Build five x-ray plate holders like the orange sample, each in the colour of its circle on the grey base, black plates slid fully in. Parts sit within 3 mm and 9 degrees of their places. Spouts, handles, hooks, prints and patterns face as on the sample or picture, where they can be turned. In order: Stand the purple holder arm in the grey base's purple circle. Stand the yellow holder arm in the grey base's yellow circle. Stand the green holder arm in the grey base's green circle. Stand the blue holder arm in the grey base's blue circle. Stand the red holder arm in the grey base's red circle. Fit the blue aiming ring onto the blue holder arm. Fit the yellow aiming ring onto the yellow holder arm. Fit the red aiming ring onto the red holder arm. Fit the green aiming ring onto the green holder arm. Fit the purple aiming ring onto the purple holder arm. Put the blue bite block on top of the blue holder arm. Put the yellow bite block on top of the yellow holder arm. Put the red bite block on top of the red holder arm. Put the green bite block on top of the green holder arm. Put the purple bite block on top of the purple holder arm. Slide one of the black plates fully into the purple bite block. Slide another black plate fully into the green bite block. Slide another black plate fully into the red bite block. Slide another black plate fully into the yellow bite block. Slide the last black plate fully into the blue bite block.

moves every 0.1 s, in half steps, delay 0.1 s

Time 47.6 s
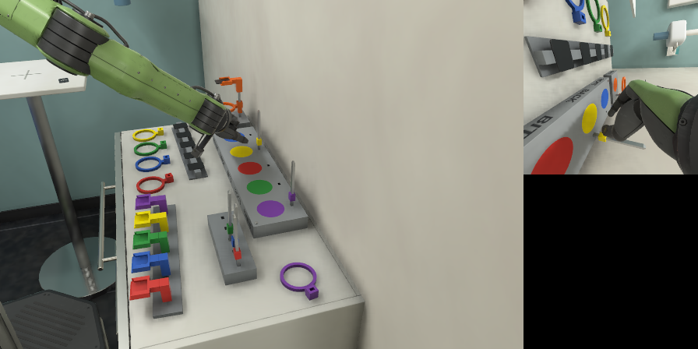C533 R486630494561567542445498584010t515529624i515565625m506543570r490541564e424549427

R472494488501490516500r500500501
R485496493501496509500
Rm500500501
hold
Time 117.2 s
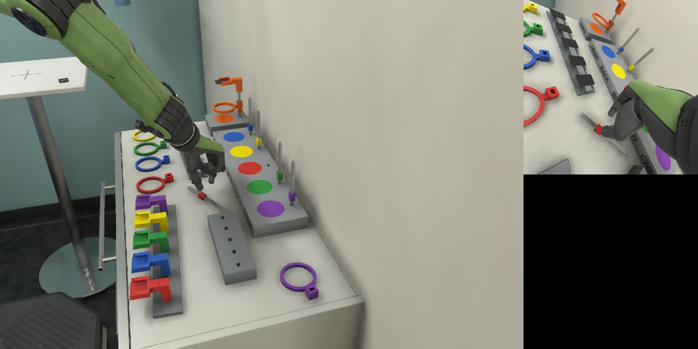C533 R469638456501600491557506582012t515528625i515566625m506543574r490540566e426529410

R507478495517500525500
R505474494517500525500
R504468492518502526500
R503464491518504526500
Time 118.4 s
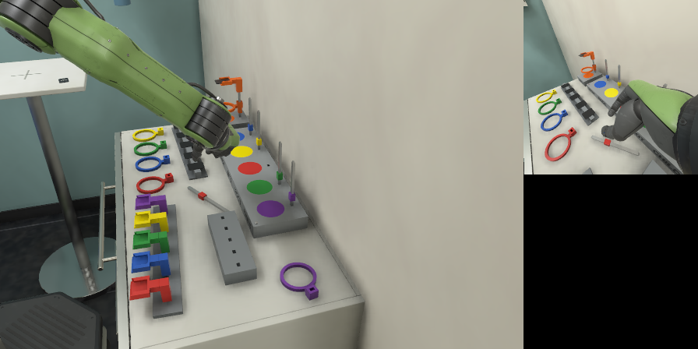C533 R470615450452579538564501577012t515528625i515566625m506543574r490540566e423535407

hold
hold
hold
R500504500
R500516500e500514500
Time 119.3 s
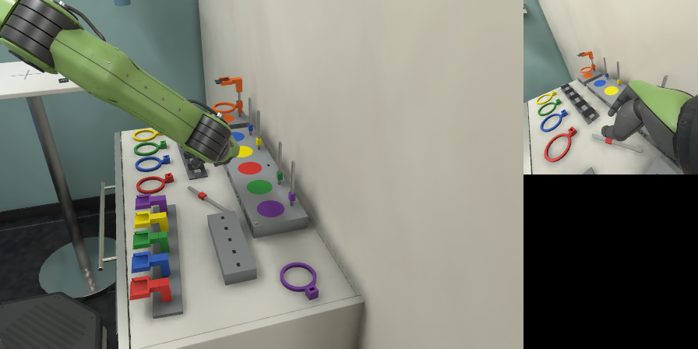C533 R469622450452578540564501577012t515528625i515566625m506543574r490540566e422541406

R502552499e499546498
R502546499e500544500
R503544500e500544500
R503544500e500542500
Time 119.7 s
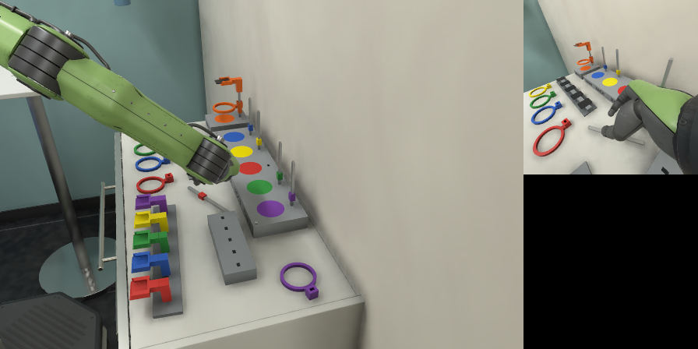C533 R469633450452578540565500576012t515528625i515566625m506543574r490540566e422552406

R503540500e501542502
R503526500e502532503
R501510502
hold
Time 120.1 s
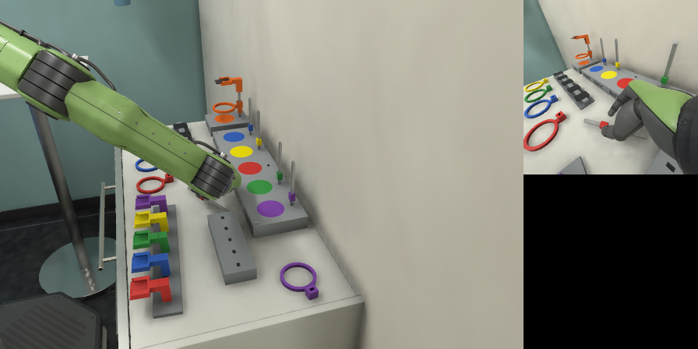C533 R470640450451578540564501577012t515528625i515566625m506543574r490540566e422561406

hold
hold
hold
hold
hold
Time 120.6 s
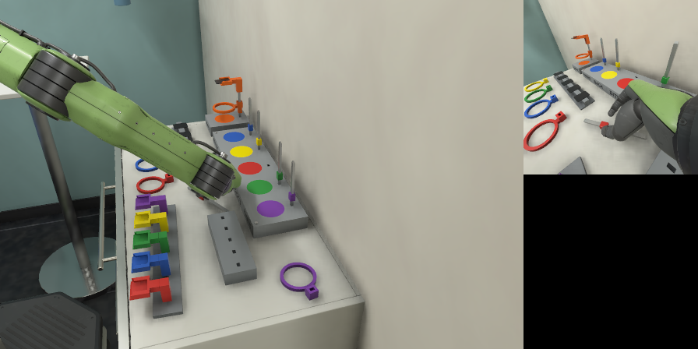C533 R470640450452578540564501577012t515528625i515566625m506543574r490540566e422561406

hold
R498504501
R497508502499502498500
R493512505
R492516506499502498500
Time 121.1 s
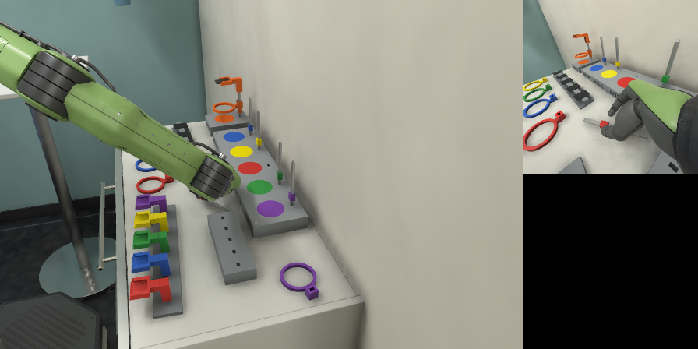C533 R469641450452578540565500576012t515528625i515566625m506543574r490540566e422561406

R492518506498502497500
R493516507498502497500
R496512505
R495510503499502498500
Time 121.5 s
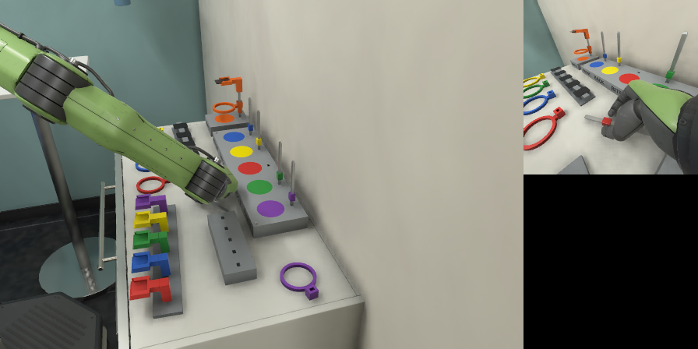C533 R468645452454580540566500576012t515528625i515566625m506543574r490540566e421562405

hold
Rt499504500i500496500
Rt499505500
Ri500495500
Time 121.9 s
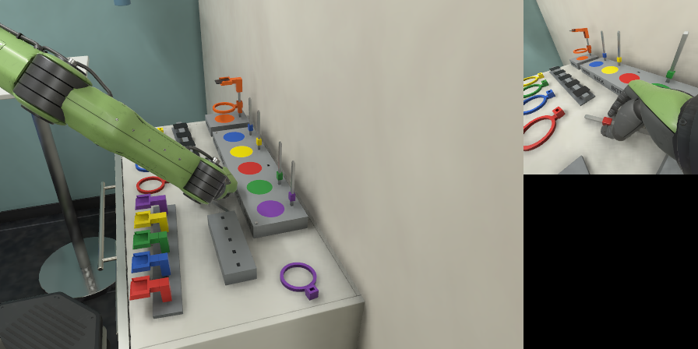C533 R468645452455580540566500575010t516529625i515565626m506543574r490540566e421562405

Rt498506500i500494500
Ri500494500
Rt499506500i501493500
Rt499507499i501491499
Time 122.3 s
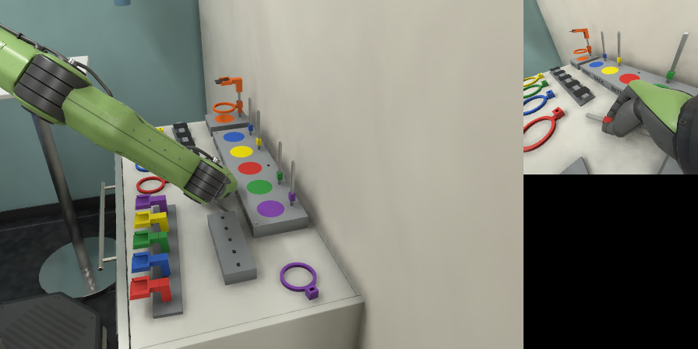C533 R468645452455580540566500575004t516534625i516562627m506543574r490540566e421562405

Rt499503499i501494499
Rt499507497i501491496m500500499r500500499
Rt499512496i501487495m500500497r500500497
hold
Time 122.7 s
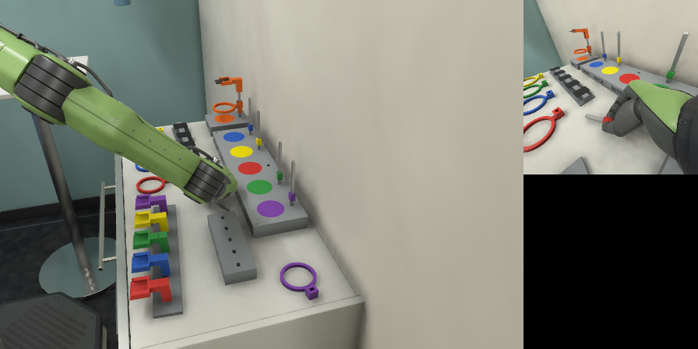C533 R468645452455580540566500575002t517534625i516559626m506543574r490540565e421562405

Ri502488496m500500497r500500497
Rm500500497r500500497
Rm500500497
Rm500500497r500500497
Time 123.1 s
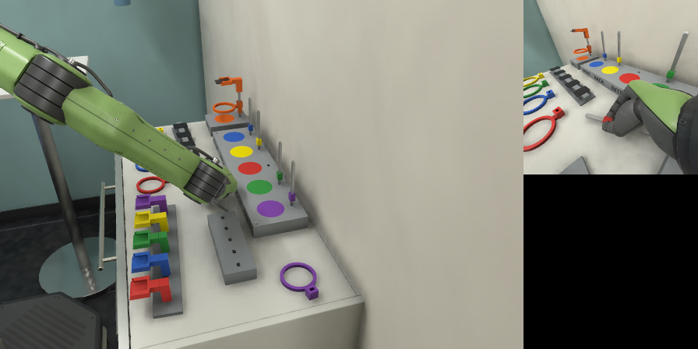C533 R468645452455580540566500575001t517535625i516559626m506544570r490540561e421562405

hold
Rm500500497r500501497
hold
Rm500500497r500501498
R497504500
R497494500m500501498r500501499e499490498
R497480500e499474498
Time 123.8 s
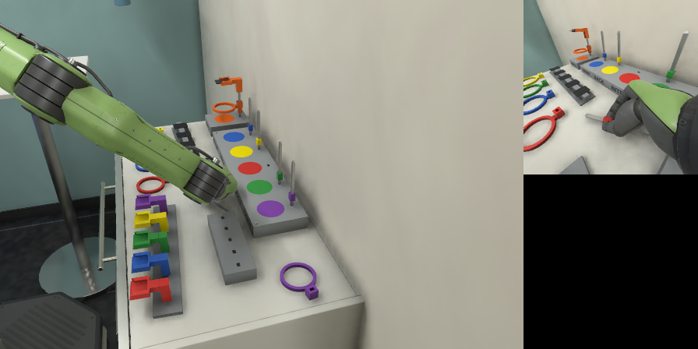C533 R468645452455580540566500575001t517535625i516559626m506544565r490542557e421562405

R498464501t501510497i501489497m500501498r499501499e500462500
R497460500t501507498i500492498m501500500r500501500e500460500
R497470500t502506498i501493498m500499502r500500502e500470500
Ri501493498m500499503r500499503
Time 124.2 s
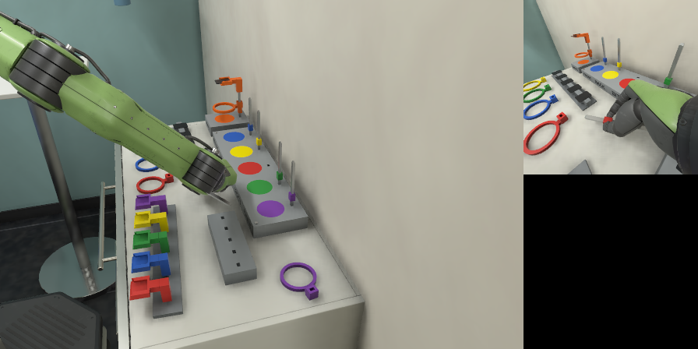C533 R468639452455580540566500575002t515535625i516559626m507545563r490543556e421555405

R501498502m500500503r500499503
Rr500499502
hold
hold
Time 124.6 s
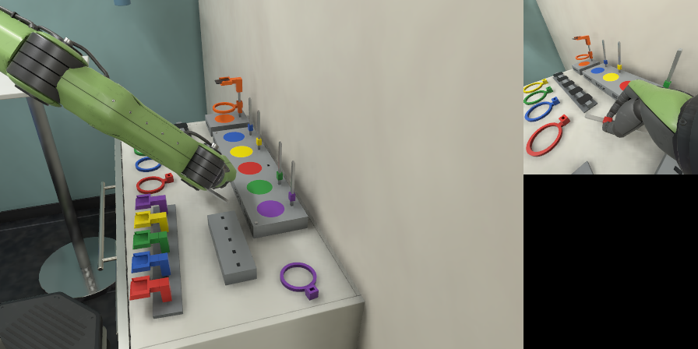C533 R468638452455580540566500575002t516535625i516559626m507544566r490542559e421554405

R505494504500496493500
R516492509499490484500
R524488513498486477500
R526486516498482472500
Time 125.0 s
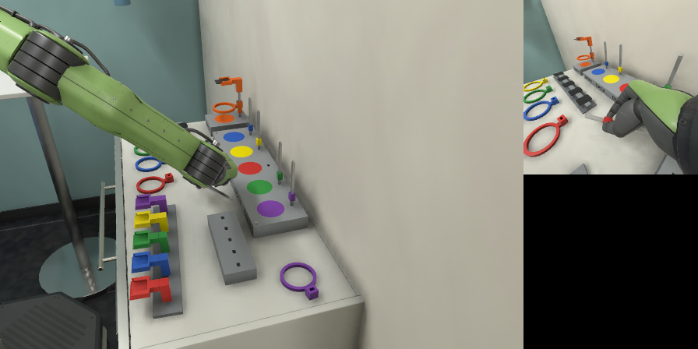C533 R469637453458583538563497577002t516534625i516559626m507544567r490542560e422553406

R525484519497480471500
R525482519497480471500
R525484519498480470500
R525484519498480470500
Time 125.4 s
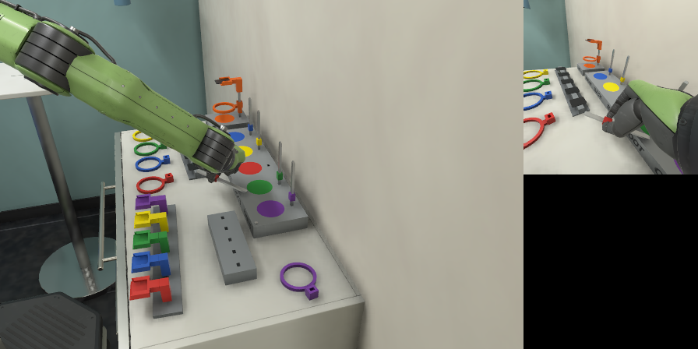C533 R475634456472591531550486586002t516534625i516559626m507544567r490542560e424551408

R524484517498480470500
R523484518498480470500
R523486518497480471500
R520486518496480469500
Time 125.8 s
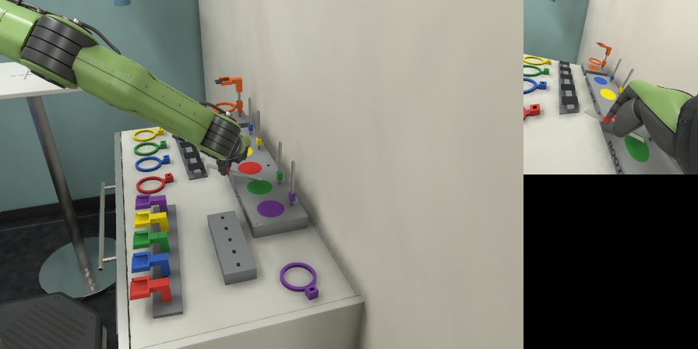C533 R482631460489596527532478592002t516534625i516559626m507544567r490542560e425549410

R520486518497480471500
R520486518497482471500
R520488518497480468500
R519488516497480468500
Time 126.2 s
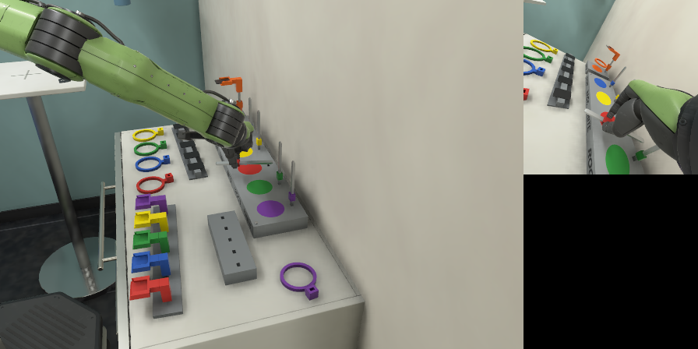C533 R488627464510597523510476597002t516534625i516559626m507544567r490542560e427546412

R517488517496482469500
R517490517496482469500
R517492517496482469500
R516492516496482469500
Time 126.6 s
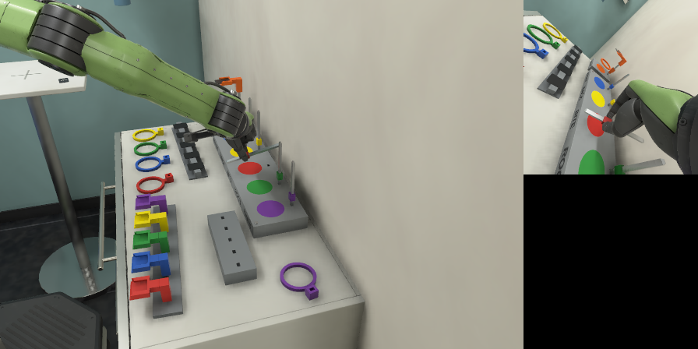C533 R492625468529593523490479597002t516534625i516559626m507544567r490542560e427545413

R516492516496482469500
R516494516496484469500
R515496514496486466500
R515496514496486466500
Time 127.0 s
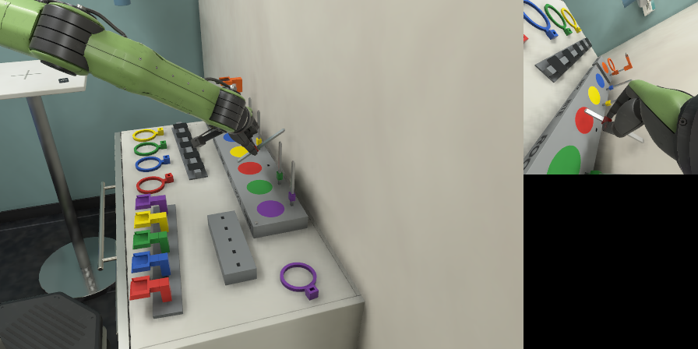C533 R496624471545586525476485596002t516534625i516559626m507544567r490542560e428545413

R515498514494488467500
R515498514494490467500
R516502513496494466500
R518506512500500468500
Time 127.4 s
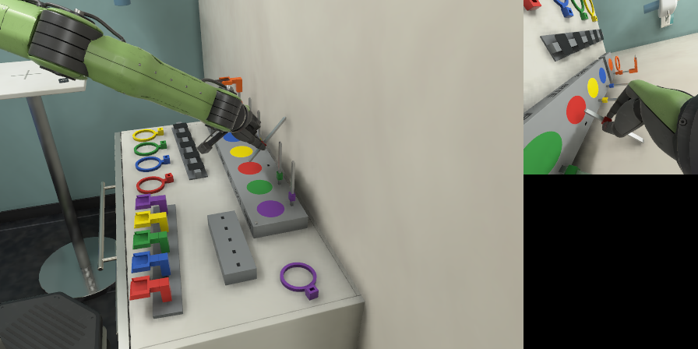C533 R500623474563573527464497593002t516534625i516559626m507544567r490542560e427547412

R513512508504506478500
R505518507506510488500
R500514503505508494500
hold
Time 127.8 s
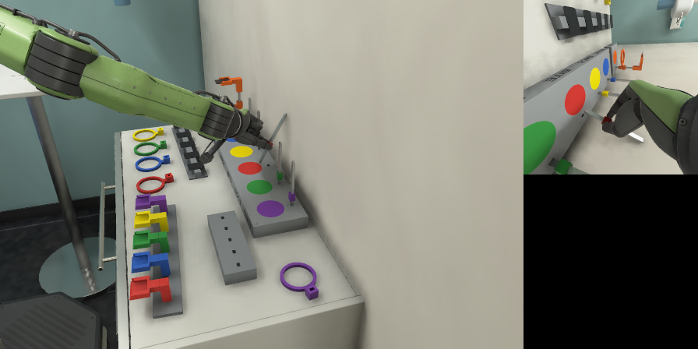C533 R503625476576560525468501595002t516534625i516559626m507544567r490542560e423556410

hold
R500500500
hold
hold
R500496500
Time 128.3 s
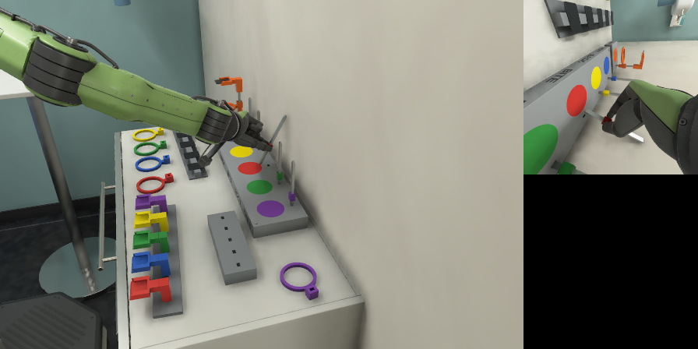C533 R503625476576560525469500595002t516534625i516559626m507544567r490542560e423556410

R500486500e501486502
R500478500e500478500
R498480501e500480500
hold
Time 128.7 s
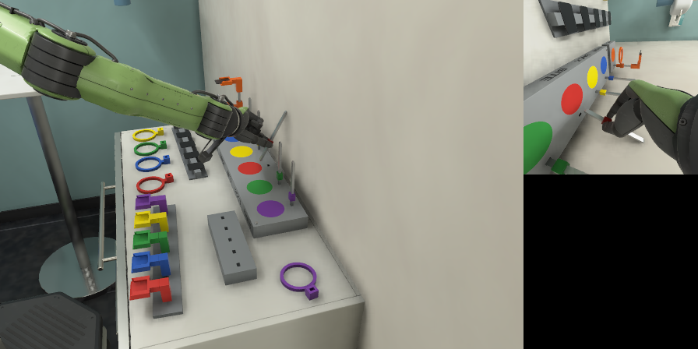C533 R504622476576560525469500595002t516534625i516559626m507544567r490542560e423554410

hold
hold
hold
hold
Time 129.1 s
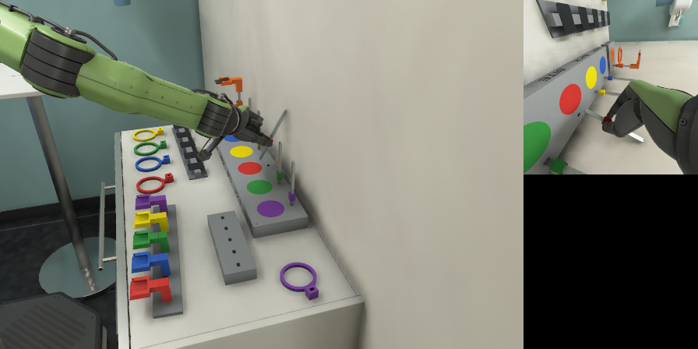C533 R503622476576560525469500595002t516534625i516559626m507544567r490542560e423553410

R498502501493498493500
R498508501487496485500
R497512502481496479500
R497514502478496476500
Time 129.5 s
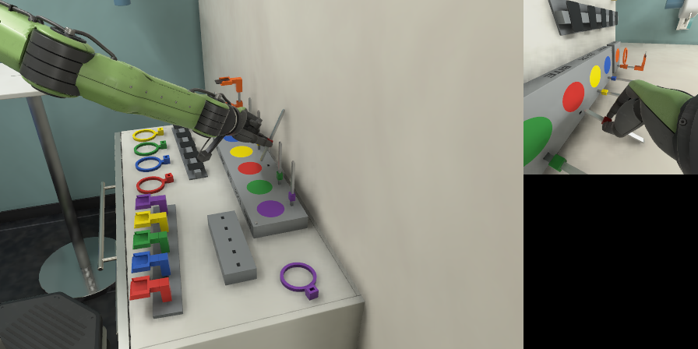C533 R503623476580556522467509594002t516534625i516559626m507544567r490542560e423553409

R496510501480496478500
R494508499484496484500
R497504500490498492500
hold
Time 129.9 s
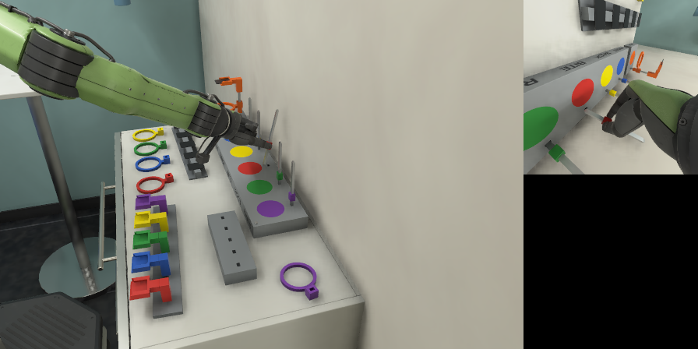C533 R503625476587546517467527591002t516535625i516559626m507544567r490542560e423553409

hold
hold
R500500500504498499500
R500500497508496501500
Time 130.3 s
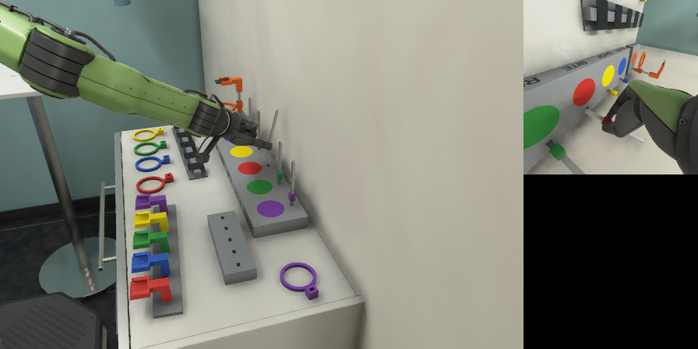C533 R503625476587546518467527591002t516535625i516559626m507544567r490542560e423553409

R502502496513494505500
R501502494518494505500
R502502496517496503500
R500502497511496502500
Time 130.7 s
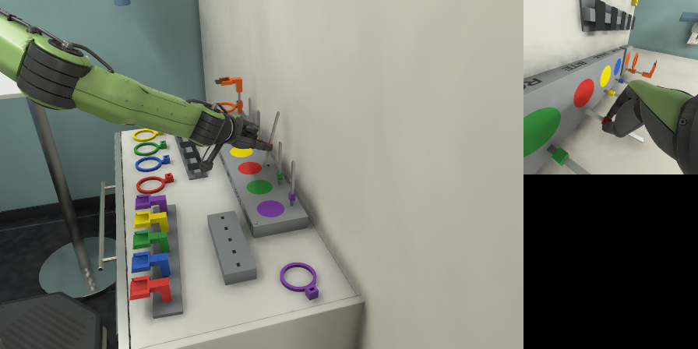C533 R503625475585546526463516592002t516535625i516559626m507544567r490542560e421557408

R499502498507498503500
R500500500503500500500
hold
hold
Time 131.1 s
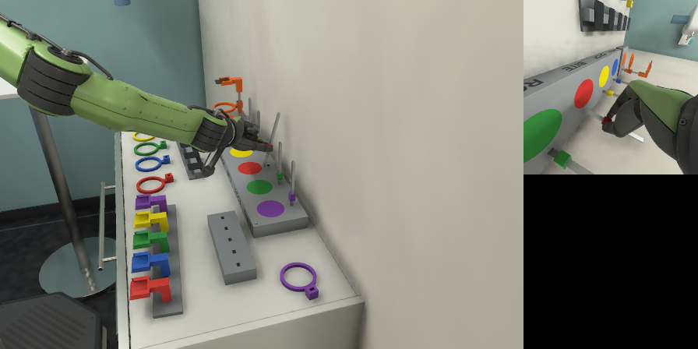C533 R503626475584546529462512592002t516535625i516559626m507544567r490542560e421560409

hold
R500498500499500498500
R500498500496500498500
R501500502494502495500
R502502503493504493500
R501504504494506495500
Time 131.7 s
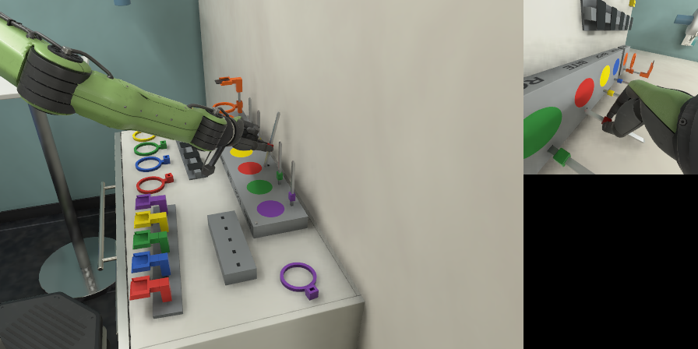C533 R504626475585545527462515591002t516535625i516559626m507544567r490542560e421559409

R499504506495506493500
R497506507495506493500
R496506508495504493500
R495504506
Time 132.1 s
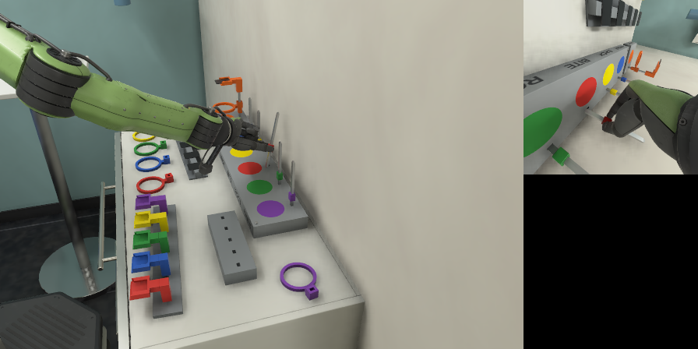C533 R504627476588542522467520592002t516535625i516559626m507544567r490542560e420561408

R496502505497502500500
hold
hold
hold
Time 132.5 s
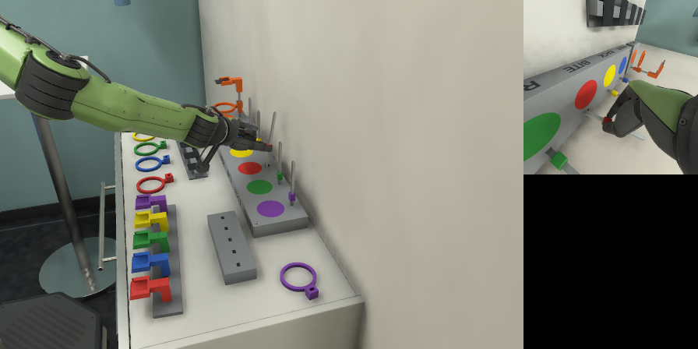C533 R503627477589541520469523592002t516535625i516559626m507544567r490542560e420562408

hold
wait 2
R501498502
R501494502498498501500
R502492499497498502500
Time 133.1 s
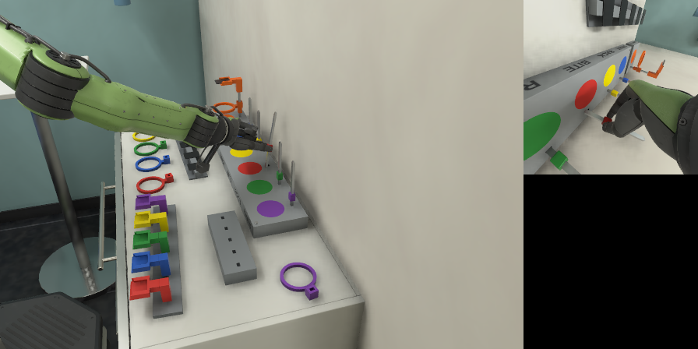C533 R503627477589541520469523592002t516535625i516559626m507544567r490542560e420561408

R500490497498498504500
R499494496498500504500
R499496496497500502500
hold
